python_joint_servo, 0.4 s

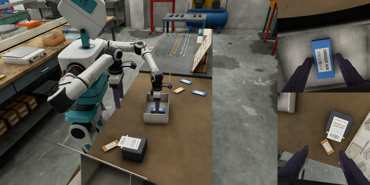R joints 124 72 -93 126 -63 107 -122, 311 -298 1107, -1 0 -100, 0 -100 0, 76. L joints 87 7 -109 73 -87 71 -115, 492 9 826, 0 0 -100, -1 -100 0, 65. Torso joints 380. Base. Camera 539 -1128 1700, -13 83 -54, 99 12 -5
right.servo_j([2.170, 1.252, -1.623, 2.198, -1.098, 1.874, -2.126])
right.gripper.move(0.076)
left.servo_j([1.526, 0.119, -1.909, 1.275, -1.512, 1.231, -2.000])
left.gripper.move(0.065)
torso.move(0.380)
base.move(0.000, 0.000, 0.000)

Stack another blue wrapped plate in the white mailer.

right.servo_j([2.171, 1.253, -1.622, 2.199, -1.096, 1.874, -2.125])
left.servo_j([1.584, 0.139, -1.875, 1.315, -1.477, 1.285, -1.993])
